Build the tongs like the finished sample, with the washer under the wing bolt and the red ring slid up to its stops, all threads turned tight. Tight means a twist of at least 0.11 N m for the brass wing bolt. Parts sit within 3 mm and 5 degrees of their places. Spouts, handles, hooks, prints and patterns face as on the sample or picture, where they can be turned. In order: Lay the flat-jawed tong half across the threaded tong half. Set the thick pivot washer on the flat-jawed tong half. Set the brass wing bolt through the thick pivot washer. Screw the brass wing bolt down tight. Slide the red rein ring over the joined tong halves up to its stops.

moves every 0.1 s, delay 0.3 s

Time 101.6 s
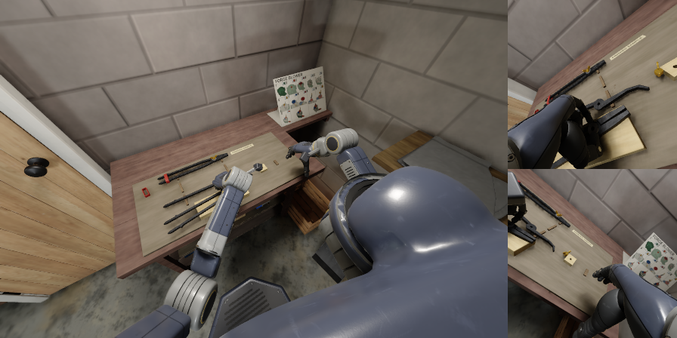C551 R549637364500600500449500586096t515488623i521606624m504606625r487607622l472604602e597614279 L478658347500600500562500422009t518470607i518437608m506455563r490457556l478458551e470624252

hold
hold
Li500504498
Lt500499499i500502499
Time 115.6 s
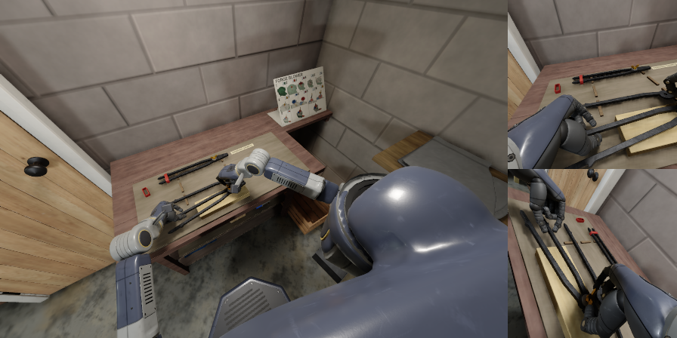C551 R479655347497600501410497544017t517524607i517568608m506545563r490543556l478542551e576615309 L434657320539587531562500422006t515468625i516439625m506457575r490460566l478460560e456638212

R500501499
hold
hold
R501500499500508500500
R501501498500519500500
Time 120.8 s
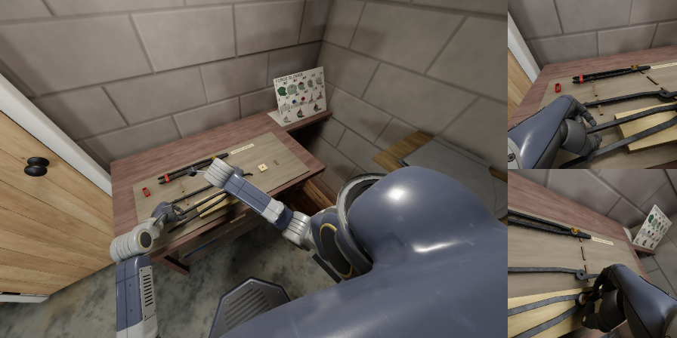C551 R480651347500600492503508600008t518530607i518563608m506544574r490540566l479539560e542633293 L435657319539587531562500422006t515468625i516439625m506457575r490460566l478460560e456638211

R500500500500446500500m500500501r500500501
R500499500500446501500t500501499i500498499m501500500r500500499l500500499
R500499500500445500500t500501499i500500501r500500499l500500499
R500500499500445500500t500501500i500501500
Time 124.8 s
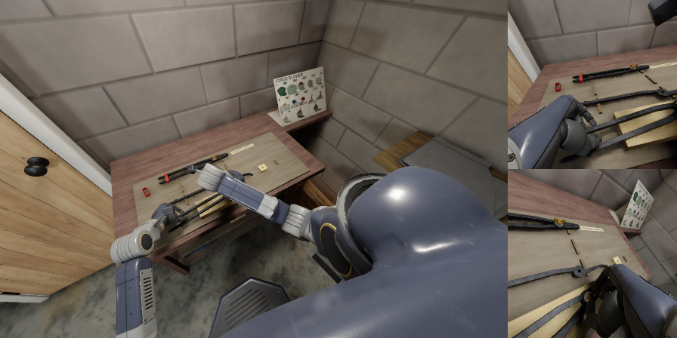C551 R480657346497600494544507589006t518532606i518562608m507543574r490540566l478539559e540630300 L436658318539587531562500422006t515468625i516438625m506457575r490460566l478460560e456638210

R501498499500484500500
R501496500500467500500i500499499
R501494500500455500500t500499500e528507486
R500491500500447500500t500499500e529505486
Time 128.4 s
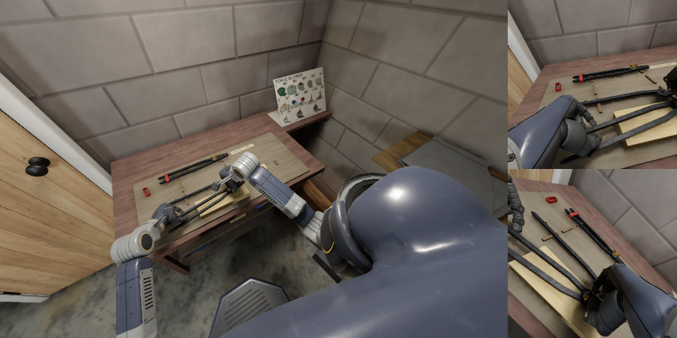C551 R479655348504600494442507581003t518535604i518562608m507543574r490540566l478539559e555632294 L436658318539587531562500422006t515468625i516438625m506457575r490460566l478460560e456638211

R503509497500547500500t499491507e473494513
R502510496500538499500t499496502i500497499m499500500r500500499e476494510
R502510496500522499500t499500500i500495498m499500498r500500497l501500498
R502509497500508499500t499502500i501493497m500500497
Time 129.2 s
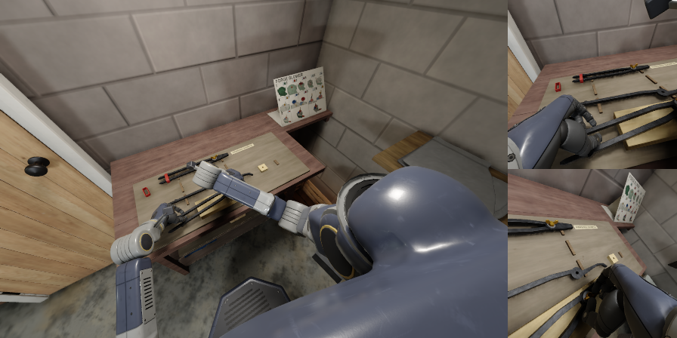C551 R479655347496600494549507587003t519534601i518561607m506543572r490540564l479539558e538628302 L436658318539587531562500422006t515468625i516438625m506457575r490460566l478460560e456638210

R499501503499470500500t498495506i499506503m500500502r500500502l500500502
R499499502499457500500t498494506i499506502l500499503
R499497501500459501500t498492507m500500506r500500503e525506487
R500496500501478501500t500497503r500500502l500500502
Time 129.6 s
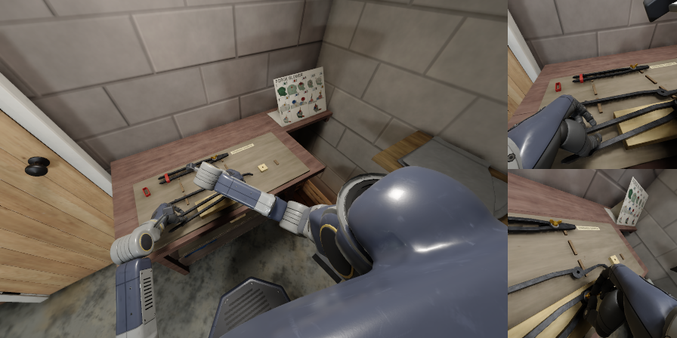C551 R479655347498600494540507591000t519537601i519557606m506543568r490540561l479540555e540629302 L436657318539587531562500422006t515468625i516438625m506457575r490460566l478460560e456638210

Rt501500500r500500502
Rt501501499l500500502
R500499499500500500500
R502497500500495500500
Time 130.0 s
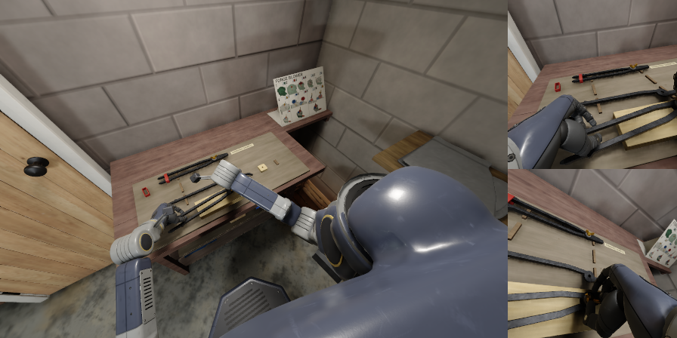C551 R478655347501600492490508599007t517530608i518563608m506543573r490540564l478539558e548631297 L436657318539587531562500422006t515468625i516438625m506457575r490460566l478460560e456638210

R504495501501488501500
R503493501501474501500
R501491500500459500500
R500492500500451500500e520494507
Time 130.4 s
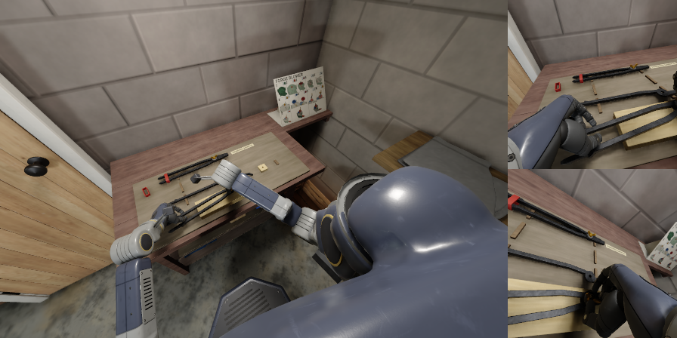C551 R479654347502600492487508599006t518531607i518563608m506543574r490540566l478539560e549631297 L436657318539587531562500422006t515468625i516438625m506457575r490460566l478460560e456638210

R500496500500448500500e521489516
R500499500500447500500
R499499500500447501500
R499499499499448501500
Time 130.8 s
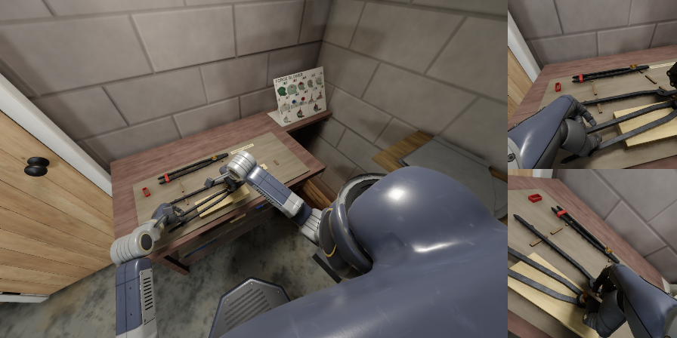C551 R479651348505600494437507577006t518531607i518563608m506543574r490540566l478539560e555631296 L436657318539587531562500422006t515468625i516438625m506457575r490460566l478460560e456638210

R499499499499448500500 L500499499
R499499499500448500500
R499499498500447501500
R499500498500447501500
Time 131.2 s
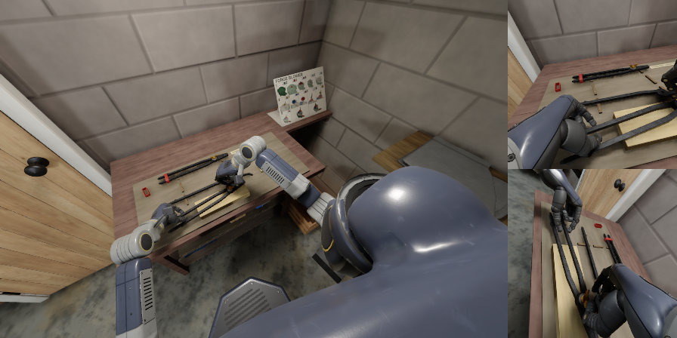C551 R479651348507600499401507510006t518531607i518563608m506543574r490540566l478539560e561623308 L436657318539587531562500422006t515468625i516438625m506457575r490460566l478460560e456638210

R499501498500448500500
R499505498500455500500e473475523
R500510498500465500500
R501511498500484500500
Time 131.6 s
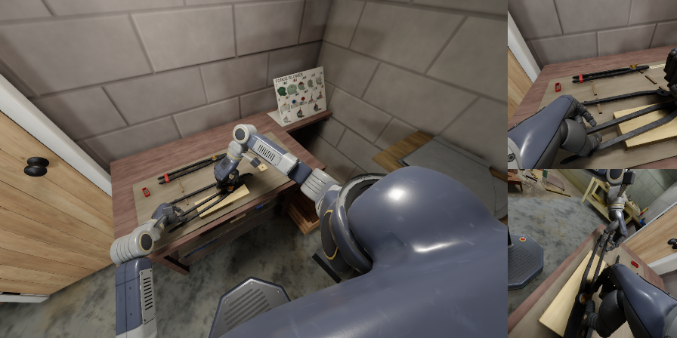C551 R479651348505600504424507436006t518531607i518563608m506543574r490540566l478539560e554611322 L436657318539587531562500422006t515468625i516438625m506457575r490460566l478460560e456638210

R500510499500504500500
R501507500501527500500
R502502500501546500500
R502499500500555500500e533528470
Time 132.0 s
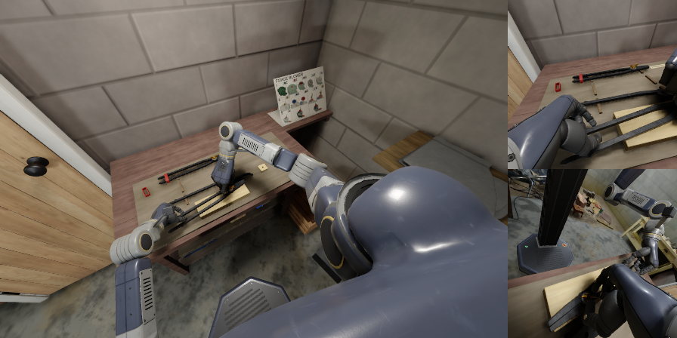C551 R478654348503600506464507407006t518531607i518563608m506543574r490540566l478539560e546604329 L436657318539587531562500422006t515468625i516438625m506457575r490460566l478460560e456638210

R501499500500557501500
R501500499500557500500
R501499499500557500500i500499500
R500499499500558500500
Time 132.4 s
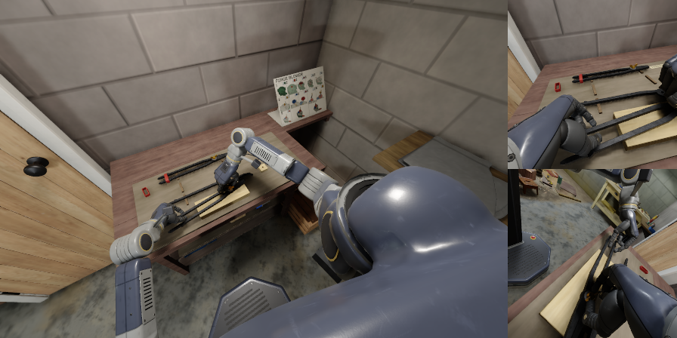C551 R479656348506600504418507443007t518531607i518563608m506543574r490540566l478539560e556614320 L436657317539587531562500422006t515468625i516438625m506457575r490460566l478460560e456638210

R500499499500558500500
R501500498500557500500
R501500498500557499500t500501499e482512480
R501500498500558499500
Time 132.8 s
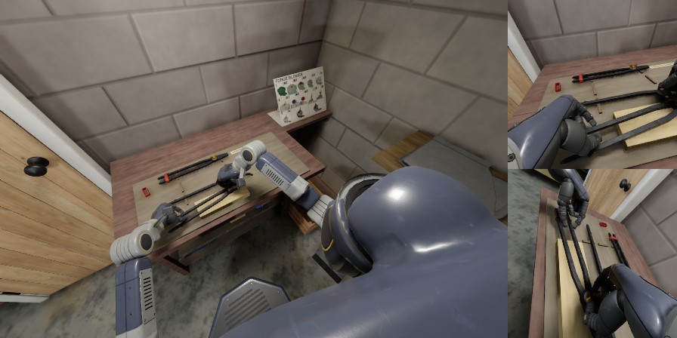C551 R479656348507600498404507526007t517531607i518563608m506543574r490540566l478539560e561627302 L436657318539587531562500422006t515468625i516438625m506457575r490460566l478460560e456638210

R501500498500557499500
R500500498500551499500e477495518
R500500499501543499500
R500500499501528499500t501501499
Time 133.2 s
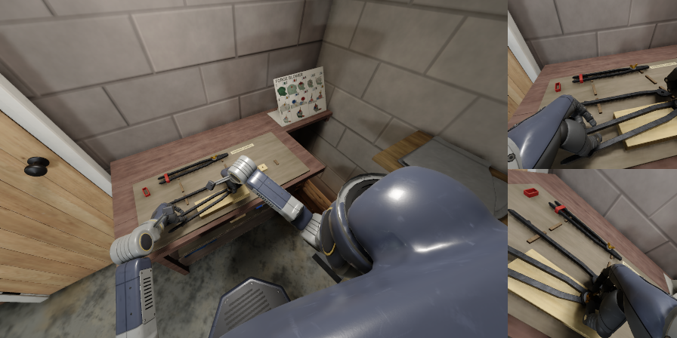C551 R479656348502600493457507590007t517531607i518563608m506543574r490540566l478539560e553633292 L436657318539587531562500422006t515468625i516438625m506457575r490460566l478460560e456638210

R500500498500512499500
R501499499t501501500
hold
Ri499500499
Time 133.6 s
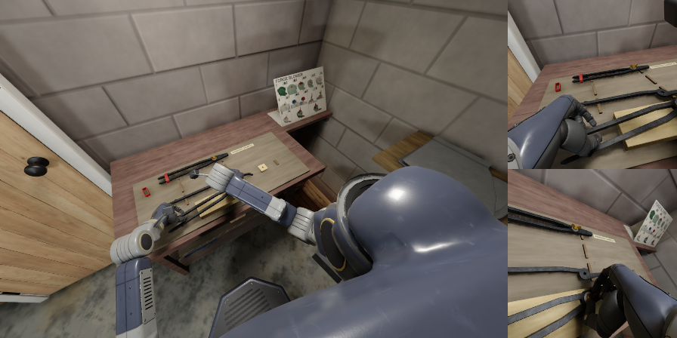C551 R479656348498600494518507598006t517531606i518562608m506543574r490540566l478539560e545631297 L436657318539587531562500422006t515468625i516438625m506457575r490460566l478460560e456638210

R500499499500488499500
R499497500499473500500
R499495500499459500500e521503491
R499493500500449500500e525501493
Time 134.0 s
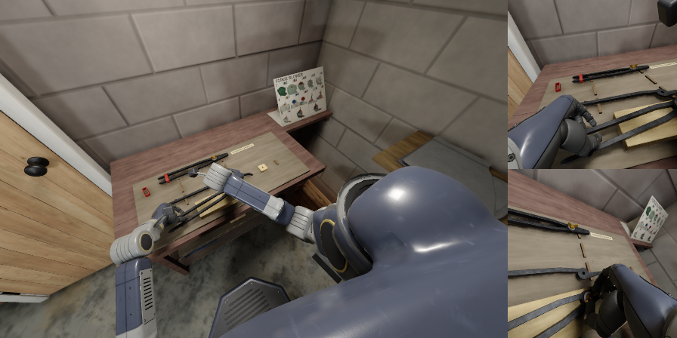C551 R479656348498600494521507598006t518531606i518563608m506543574r490540566l478539560e544631298 L436657318539587531562500422006t515468625i516438625m506457575r490460566l478460560e456638210

R500492500500443500500e524497500
R499491500500442501500e522491512
R499491500500442501500t500499500
R499493499500442500500
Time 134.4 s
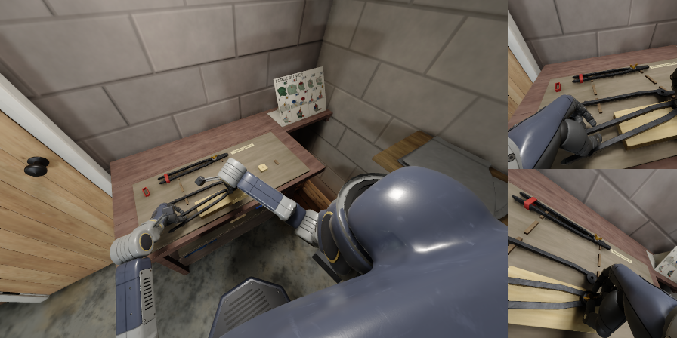C551 R479655348503600493465508593006t518532606i518563607m506543574r490540566l478539560e552632295 L436657318539587531562500422006t515468625i516438625m506457575r490460566l478460560e456638210

R499496499500442500500
R499498499499442501500
R499498498499442501500
R499498498499442500500
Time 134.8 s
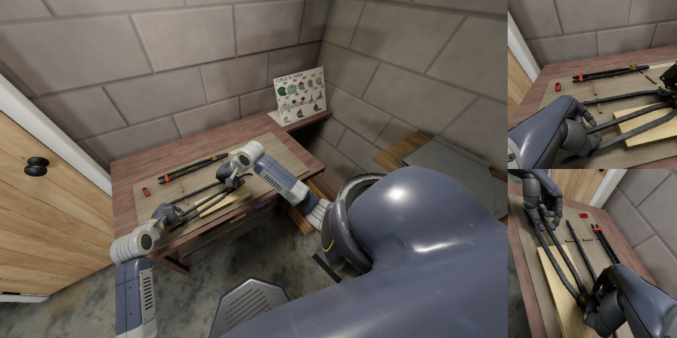C551 R479651348508600498406508532006t518532606i518563607m506543574r490540566l478539560e560626304 L436657318539587531562500422006t515468625i516438625m506457575r490460566l478460560e456638210

R499499498500442500500
R499499498500442501500
R499499497500442501500e463468526
R499499497500442500500
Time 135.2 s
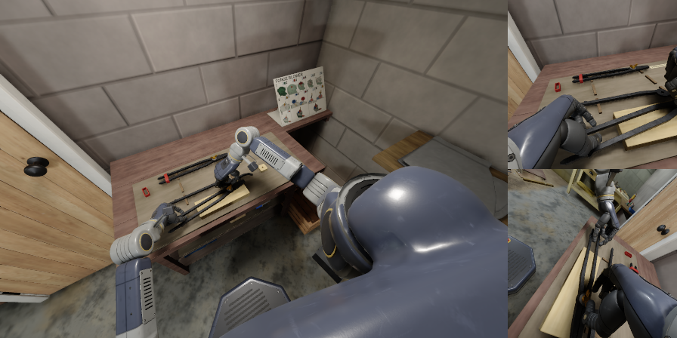C551 R478651348507600503415508448006t518531606i518563607m506543574r490540566l478539560e556613320 L436657318539587531562500422006t515468625i516438625m506457575r490460566l478460560e456638210

R500504498500450500500
R500511498500461500500
R501512499
R501510499500502500500
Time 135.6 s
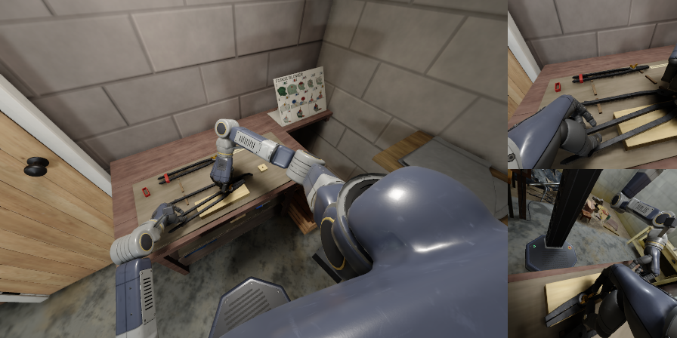C551 R478651348501600507485507401006t518531606i518563607m506543574r490540566l478539560e541600331 L436657317539587531562500422006t515468625i516438625m506457575r490460566l478460560e456638209

R501506499500524500500e514508497
R501503500500542500500e528515494
R501500501500551500500
R501499500500553500500
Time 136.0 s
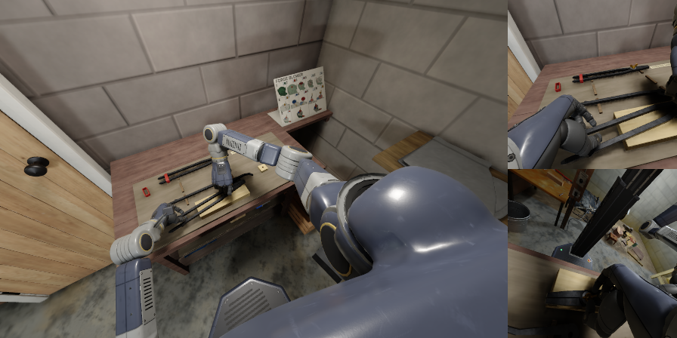C551 R478656347499600507516507402006t518531606i518563607m506543574r490540566l478539560e535598332 L436657318539587531562500422006t515468625i516438625m506457575r490460566l478460560e456638210

R501499500501553500500
R501499500501553500500t500501500i500499500e533527472
R502499500500553500500
R502500499500553500500
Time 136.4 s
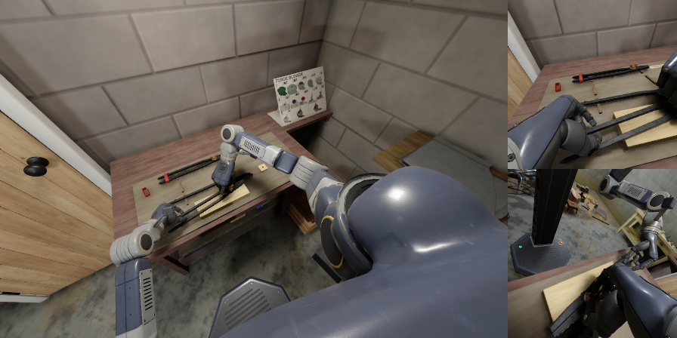C551 R478656348504600506449507415007t518531606i518563607m506543574r490540566l478539560e548607326 L436657317539587531562500422006t515468625i516438625m506457575r490460566l478460560e456638209

R502500499500553500500i500499500
R501499498500553500500
R501499498500553500500
R501500499500552500500
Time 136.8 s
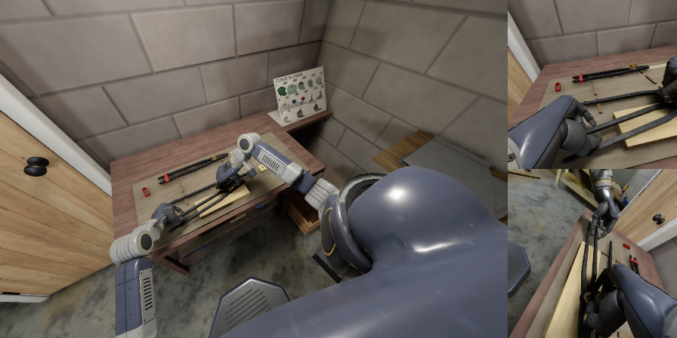C551 R479657348507600501403508478006t517532606i518563608m506543574r490540566l478539560e560620313 L436657318539587531562500422006t515468625i516438625m506457575r490460566l478460560e456638210

R501500498500552499500e485514476
R501500498500553499500
R501500498500553499500
R501500498500553499500e478498510
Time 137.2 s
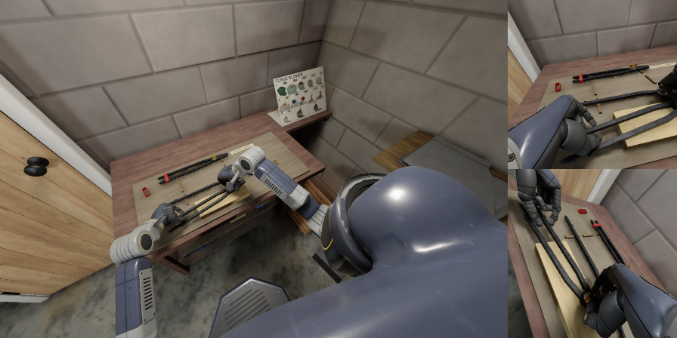C551 R479656348505600496416507554006t517532606i518562608m506543574r490540566l478539560e559630296 L436657318539587531562500422006t515468625i516438625m506457575r490460566l478460560e456638210

R500500498501548499500
R500500498501540499500
R500500498500525499500
R500500499500510499500
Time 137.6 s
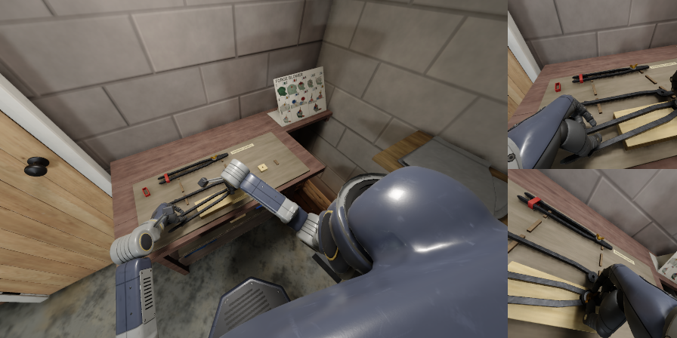C551 R480657348501600492481508598006t517531607i518562608m506543574r490540566l478539560e551632294 L436657318539587531562500422006t515468625i516438625m506457575r490460566l478460560e456638210

Rt501500500
hold
R500499499499499500500
R500498499499489500500
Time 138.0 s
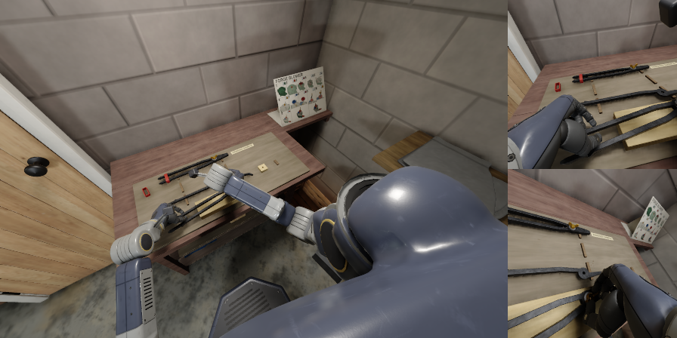C551 R480657348498600494520507598006t517532607i518562608m506543574r490540566l478539560e544631298 L436657318539587531562500422006t515468625i516438625m506457575r490460566l478460560e456638210

R500497499500474500500e516503494
R500495499500459500500
R500493500500448500500
R499491500500444500500
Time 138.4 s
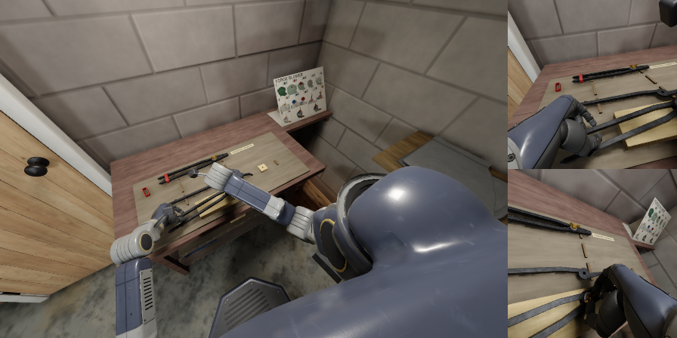C551 R480656348499600493514507599006t518531607i518562608m506543574r490540566l478539560e545631297 L436657318539587531562500422006t515468625i516438625m506457575r490460566l478460560e456638210

R499491500500443500500e522490514
R499492500500442501500e522483526
R500494500500442501500
R500496500499443501500
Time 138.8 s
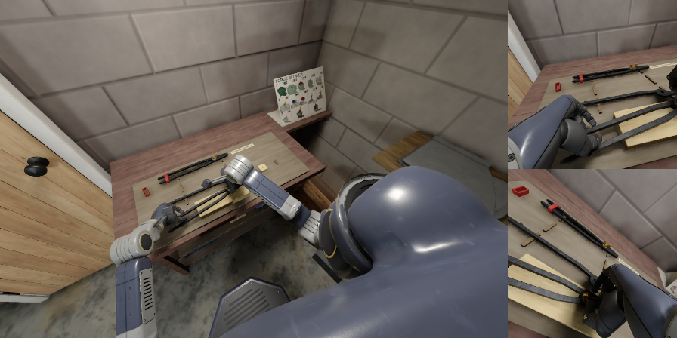C551 R479654348505600494445508583006t518531607i518562608m506543574r490540566l478539560e554632295 L436657318539587531562500422006t515468625i516438625m506457575r490460566l478460560e456638210

R499497499499443500500
R498498498500443500500
R499499498500442501500
R499499498499442501500
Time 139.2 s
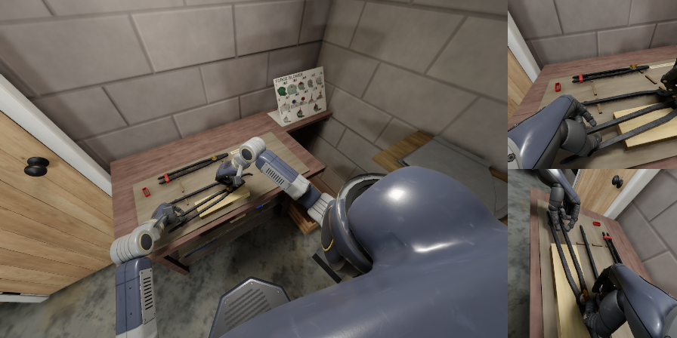C551 R479652348508600499401508512006t518531607i518562608m506543574r490540566l478539560e561623308 L436657318539587531562500422006t515468625i516438625m506457575r490460566l478460560e456638210

R499498498499443500500
R499499498500443500500
R499500498500443501500e461470520
R500504497500450501500
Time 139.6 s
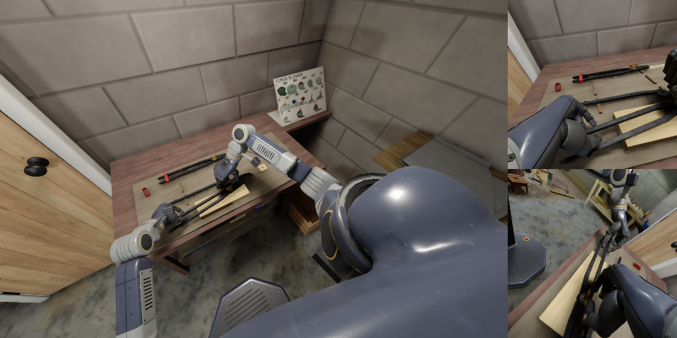C551 R479651348506600504427507432006t518531607i518562608m506543574r490540566l478539560e554610323 L436657318539587531562500422006t515468625i516438625m506457575r490460566l478460560e456638210

R501510498500462500500
R501512499
R500510499500502500500
R500507499501524500500
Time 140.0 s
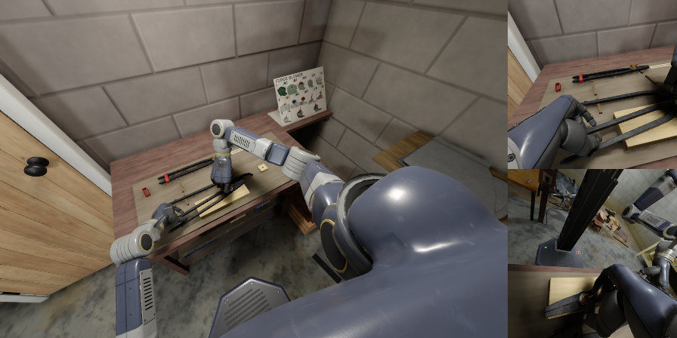C551 R478652347500600506500506400006t518531607i518562608m506543574r490540566l478539560e538599332 L436657318539587531562500422006t515468625i516438625m506457575r490460566l478460560e456638209

R501503500501542500500e529516493
R501500501500550500500
R501499500500552500500
R501499500501553500500
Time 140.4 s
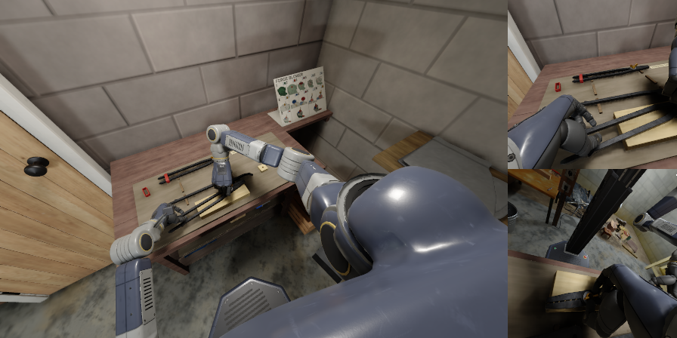C551 R478657347501600507501507400006t518531607i518562608m506543574r490540566l478539560e537600331 L436657317539587531562500422006t515468625i516438625m506457575r490460566l478460560e456638210

R501499500500553500500t499500500e532527472
R501499499500552501500
R501499499500552500500
R501499499500552500500
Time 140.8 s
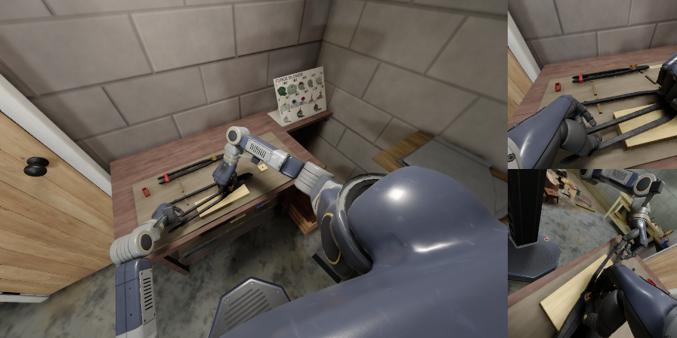C551 R478657348506600505431508428006t518531607i518562608m506543574r490540566l478539560e553611323 L436657317539587531562500422006t515468625i516438625m506457575r490460566l478460560e456638209

R501499499500552500500
R501499499500552500500t501501499
R501500499500553499500
R501500498500553499500e485513477
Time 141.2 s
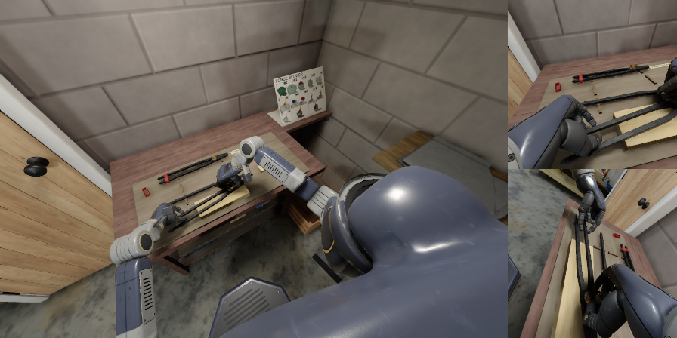C551 R479657348507600500400507499007t517531607i518562608m506543574r490540566l478539560e561623308 L436657318539587531562500422006t515468625i516438625m506457575r490460566l478460560e456638210

R500500498500552499500
R500500498500552499500t501501500
R501500497500552499500t502501500
R501500497500547499500e477495517
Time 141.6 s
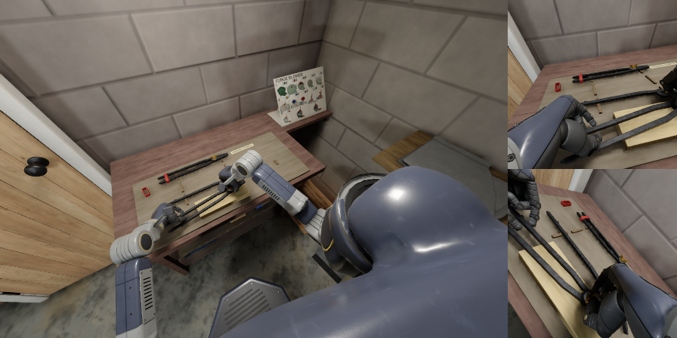C551 R479657348505600494430507571006t517531606i518562608m506543574r490540566l478539560e557631294 L436657318539587531562500422006t515468625i516438625m506457575r490460566l478460560e456638210

R500500498500539499500
R500500499500525498500
R500500499500511498500
hold
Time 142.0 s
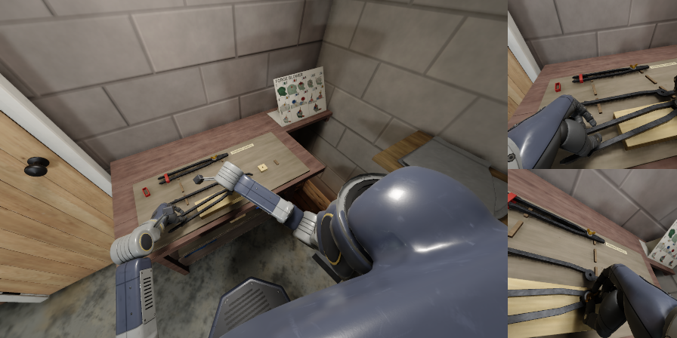C551 R479657348499600492497508600006t518532606i518562608m506543574r490540566l478539560e548632295 L436657318539587531562500422006t515468625i516438625m506457575r490460566l478460560e456638210

hold
R499498499500484500500
R499496500500467500500t500500499
R499494500500455500500e524503490
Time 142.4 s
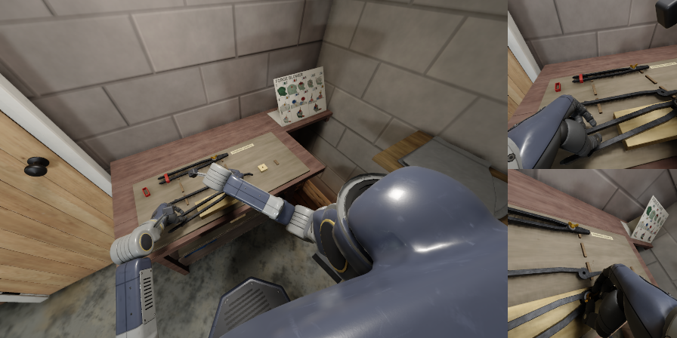C551 R479657348499600493521507598006t518532607i518562608m506543574r490540566l478539560e544630299 L436657318539587531562500422006t515468625i516438625m506457575r490460566l478460560e456638210

R499492500500447500500t499500500e525500495
R500491500500444501500e524496503
R500491500500443501500e522489515
R499493500500443500500
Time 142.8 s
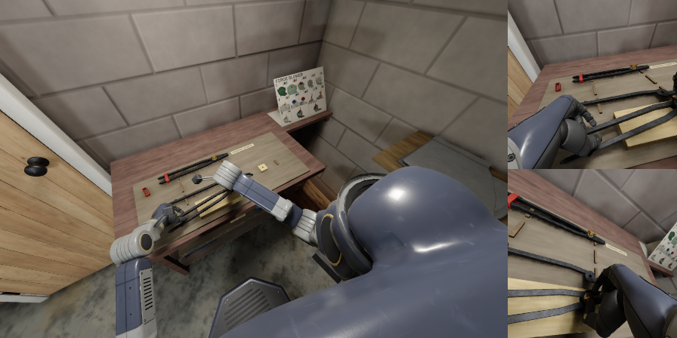C551 R479655348502600493479507597006t518532606i518562608m506543574r490540566l478539560e550632296 L436657318539587531562500422006t515468625i516438625m506457575r490460566l478460560e456638210

R499495500500443500500
R499496499499443501500
R500498498499443501500
R499498498499443500500
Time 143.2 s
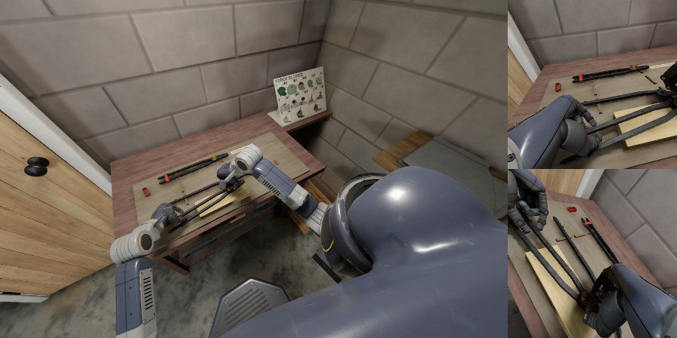C551 R478652348507600497413508548006t518532606i518562608m506543574r490540566l478539560e560627301 L436657318539587531562500422006t515468625i516438625m506457575r490460566l478460560e456638210

R499498498499443500500
R499499499500443501500
R499499498500443501500
R499499497500443500500e461468525
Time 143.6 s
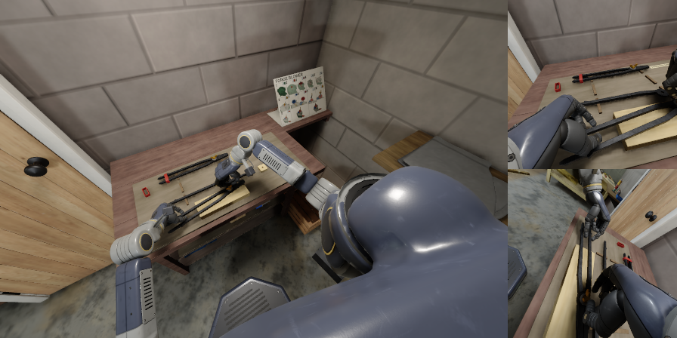C551 R478652348507600502407508465006t518532606i518562608m506543574r490540566l478539560e559616317 L436657318539587531562500422006t515468625i516438625m506457575r490460566l478460560e456638210

R499501498500445500500
R500507498500454500500
R500513498500466500500
R501510499500481500500
